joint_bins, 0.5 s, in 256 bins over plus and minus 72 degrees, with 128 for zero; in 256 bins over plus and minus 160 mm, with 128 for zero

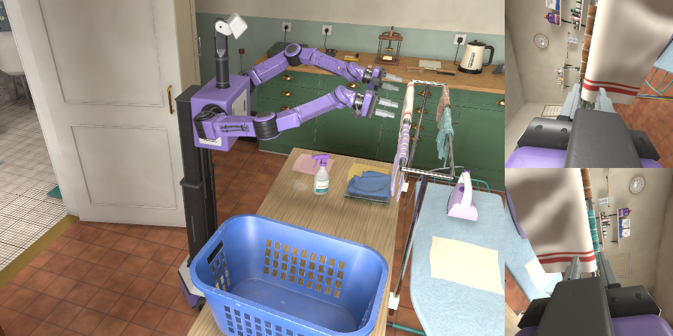R joints 104 19 90 65 -135 -57 -5, 795 -82 1349, 99 3 -15, 15 0 99, 34. L joints 125 29 53 70 -128 -32 1, 806 216 1349, 99 -3 -16, -16 1 -99, 34. Torso joints 842. Base. Camera 733 -1700 2032, -26 81 -53, 95 30 -1

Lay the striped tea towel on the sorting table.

126 118 128 106 128 141 117 84 122 116 124 106 140 139 115 83 127 128 128 128
